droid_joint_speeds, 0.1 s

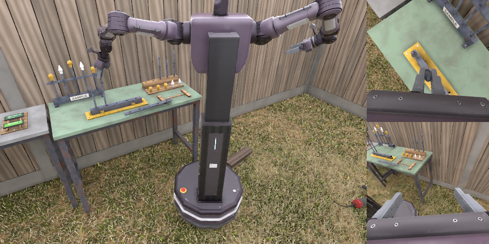R joints 46 136 -82 107 -8 77 -127, 264 -484 1185, 45 74 -50, 86 -52 0, 110. L joints 63 127 -87 101 -56 -7 -34, 176 718 1045, 7 38 -92, 98 -20 0, 11. Torso joints 829. Base. Camera -1188 164 1615, 83 1 -56, 1 -100 0

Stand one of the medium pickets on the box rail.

[0.00, 0.00, 0.00, 0.00, 0.00, 0.00, 0.00, 0.00, 0.00, -0.06, -0.12, 0.01, 0.10, -0.06, 0.05, 1.00, 0.000, 0.000, 0.000, 0.00]
